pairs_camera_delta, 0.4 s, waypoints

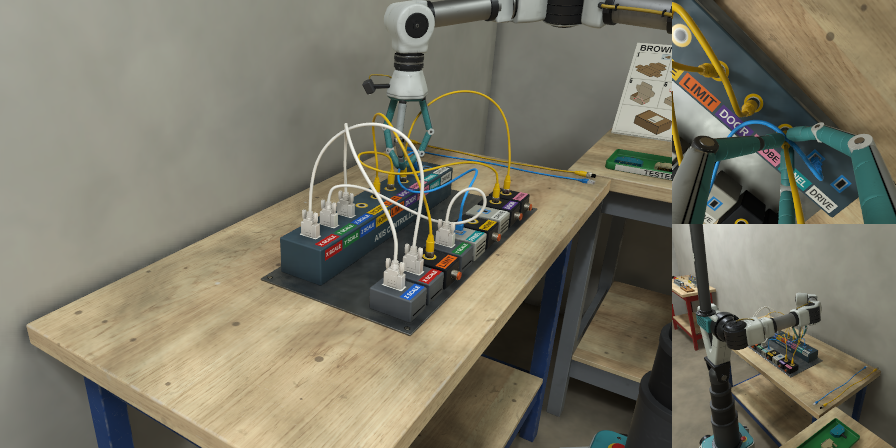R 145 -128 1301, -1 91 41, 35 -39 85, 5, tips 0 -5 197, 12 3 199, -6 8 196. Base. Camera 532, 0 -91 -41

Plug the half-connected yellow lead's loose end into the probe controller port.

position x=+0 y=+4 z=+2 rotation rx=-0.1 ry=+0.0 rz=-0.5 grip=+18 thumb thumb_x=+0 thumb_y=-16 thumb_z=+2 index index_x=+7 index_y=+7 index_z=+1 middle middle_x=-13 middle_y=+3 middle_z=+3 | base forward=+0 left=+0 turn_left=+0.0
